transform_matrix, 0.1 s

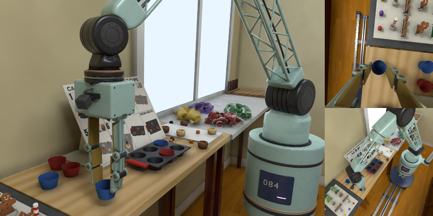R 743 -308 80, 1 0 -100, -3 -100 0, 53. Base. Camera 1216 133 397, -84 -50 -21, -52 85 2
matrix: 0.999 -0.033 0.007 0.743 -0.033 -0.999 0.001 -0.308 0.007 -0.001 -1.000 0.080; gripper: 0.053
base: 0.000 0.000 0.000

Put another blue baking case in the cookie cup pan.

matrix: 0.999 -0.033 0.002 0.723 -0.033 -0.999 0.003 -0.310 0.002 -0.003 -1.000 0.114; gripper: 0.049
